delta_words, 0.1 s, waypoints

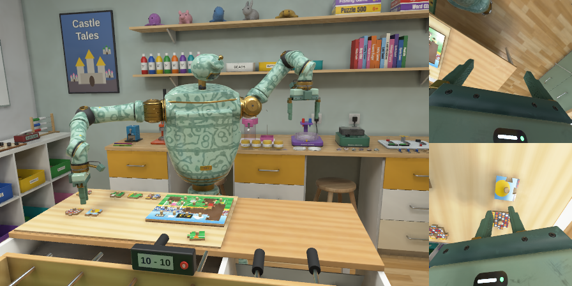R -543 490 1238, 1 100 0, 19 -1 -98, 34. L 385 196 1409, 0 100 0, 99 0 15, 110. Base. Camera 555, -1 21 98, 100 2 0

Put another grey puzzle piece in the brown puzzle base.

R left 46 down 9 near 1 cw 2 L right 0 tipaway 0 B500500500
